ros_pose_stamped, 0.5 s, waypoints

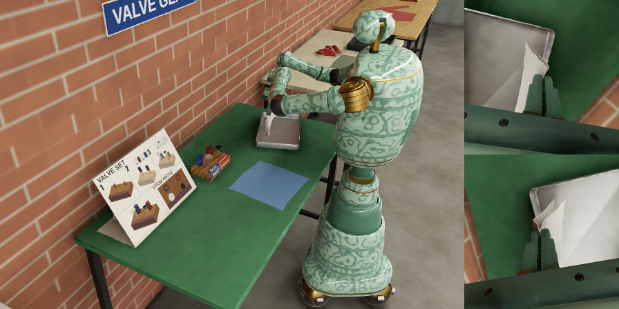R 570 -235 170, 24 8 -97, -91 -31 -26, 2. L 499 -24 170, 24 9 -97, 92 31 25, 2. Base. Camera -249 1738 1151, 40 -74 -54, -88 -48 0
right_pose: {position: {x: 0.5700, y: -0.2348, z: 0.1701}, orientation: {x: -0.807, y: 0.577, z: -0.075, w: 0.105}}
right_gripper: {position: 0.0020}
left_pose: {position: {x: 0.4992, y: -0.0236, z: 0.1705}, orientation: {x: 0.578, y: 0.806, z: 0.105, w: 0.071}}
left_gripper: {position: 0.0020}
base: {forward: 0.0000, left: 0.0000, turn_left: 0.000}

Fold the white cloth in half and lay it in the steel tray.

right_pose: {position: {x: 0.5491, y: -0.2411, z: 0.1093}, orientation: {x: -0.802, y: 0.580, z: -0.086, w: 0.116}}
right_gripper: {position: 0.0019}
left_pose: {position: {x: 0.4796, y: -0.0289, z: 0.1092}, orientation: {x: 0.580, y: 0.802, z: 0.119, w: 0.081}}
left_gripper: {position: 0.0019}
base: {forward: 0.0000, left: -0.0002, turn_left: 0.000}
